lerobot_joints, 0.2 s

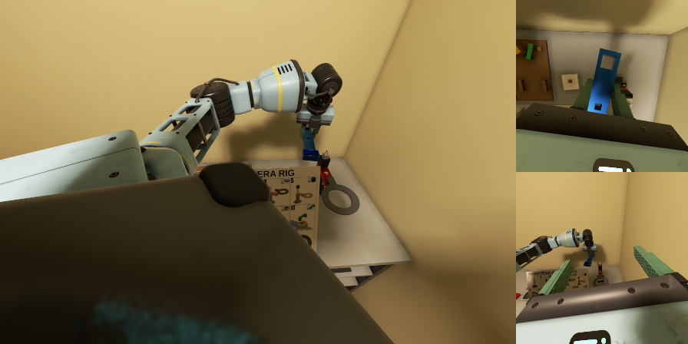R joints 88 33 -22 137 -111 69 22, 379 -63 1371, 52 85 -7, 84 -50 20, 110. L joints 107 54 -83 80 -107 94 73, 579 449 1055, 17 22 -96, 76 -65 -2, 33. Torso joints 474. Base. Head 57 43. Camera 112 70 1399, 39 61 -69, 84 -54 0
{"right_j1.pos": 87.5, "right_j2.pos": 33.4, "right_j3.pos": -22.3, "right_j4.pos": 137.4, "right_j5.pos": -110.7, "right_j6.pos": 69.4, "right_j7.pos": 22.4, "right_grip.pos": 100, "left_j1.pos": 107.4, "left_j2.pos": 54.5, "left_j3.pos": -82.8, "left_j4.pos": 79.8, "left_j5.pos": -107.0, "left_j6.pos": 93.6, "left_j7.pos": 73.3, "left_grip.pos": 30, "t1.pos": 473.8, "forward.pos": 0.0, "left.pos": 0.0, "turn_left.pos": 0.0, "pan.pos": 57.4, "tilt.pos": 43.3}

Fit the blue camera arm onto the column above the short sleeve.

{"right_j1.pos": 87.8, "right_j2.pos": 33.4, "right_j3.pos": -22.2, "right_j4.pos": 137.5, "right_j5.pos": -110.6, "right_j6.pos": 69.5, "right_j7.pos": 22.5, "right_grip.pos": 100, "left_j1.pos": 108.9, "left_j2.pos": 46.4, "left_j3.pos": -84.5, "left_j4.pos": 77.2, "left_j5.pos": -108.1, "left_j6.pos": 96.2, "left_j7.pos": 86.0, "left_grip.pos": 0, "t1.pos": 473.2, "forward.pos": 0.0, "left.pos": 0.0, "turn_left.pos": 0.0, "pan.pos": 57.3, "tilt.pos": 43.3}
